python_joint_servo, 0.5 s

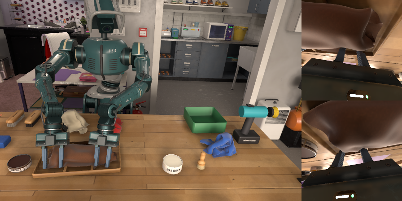R joints 85 5 -100 36 81 -51 30, 729 -91 26, 51 7 -86, -13 99 0, 46. L joints 79 6 -80 38 65 -62 26, 713 91 22, 44 -7 -89, 14 99 0, 34. Torso joints 396. Base. Camera 1351 229 604, -90 5 -43, 3 100 6
right.servo_j([1.476, 0.092, -1.753, 0.625, 1.406, -0.894, 0.515])
right.gripper.move(0.046)
left.servo_j([1.372, 0.108, -1.404, 0.661, 1.137, -1.077, 0.460])
left.gripper.move(0.034)
torso.move(0.396)
base.move(0.000, 0.000, 0.000)

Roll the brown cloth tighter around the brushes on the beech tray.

right.servo_j([1.469, 0.089, -1.752, 0.620, 1.405, -0.889, 0.513])
right.gripper.move(0.036)
left.servo_j([1.370, 0.101, -1.403, 0.647, 1.140, -1.076, 0.451])
left.gripper.move(0.028)
